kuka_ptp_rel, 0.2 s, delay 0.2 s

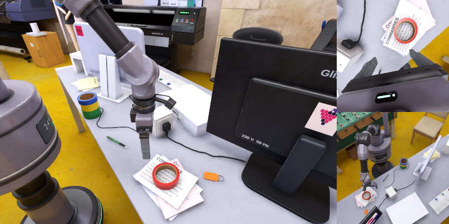R joints 25 53 91 -10 43 -16, 494 -209 130, -1 1 -100, -34 -94 -1, 110. Torso joints 185. Camera 401 -647 564, 30 77 -57, 93 -36 0

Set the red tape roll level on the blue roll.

PTP_REL {A1 1.90, A2 5.48, A3 -8.58, A4 -1.07, A5 3.65, A6 -2.92}
